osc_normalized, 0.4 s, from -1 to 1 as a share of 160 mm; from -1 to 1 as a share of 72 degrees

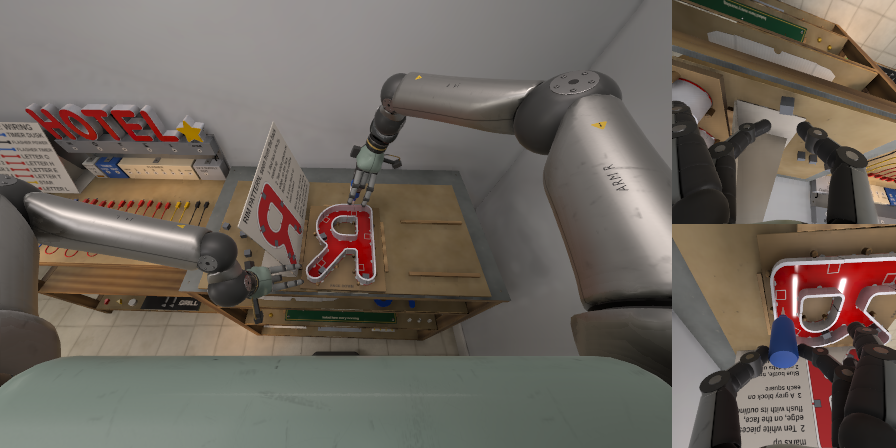R 663 -65 190, 0 28 -96, -100 0 0, 28, tips 0 -24 144, 23 77 145, 0 22 146, -23 80 145. L 376 208 76, 40 0 -92, -18 98 -8, 29, tips 0 24 145, 23 -101 130, 0 -23 147, -23 -103 129. Base. Head 0 55. Camera 129 1 729, 57 0 -82, 0 -100 0

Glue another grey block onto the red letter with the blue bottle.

[-0.002, -0.015, -0.003, 0.000, 0.000, 0.000, 0.78, 0.000, 0.000, 0.000, 0.000, 0.000, 0.000, 0.000, 0.000, 0.000, 0.000, 0.000, 0.000, 0.008, -0.011, -0.003, 0.000, 0.000, 0.004, 0.53, 0.000, 0.000, 0.000, 0.000, 0.000, 0.000, 0.000, 0.000, 0.000, 0.000, 0.000, 0.000, 0.000, 0.000, 0.000, 0.000, 0.000]
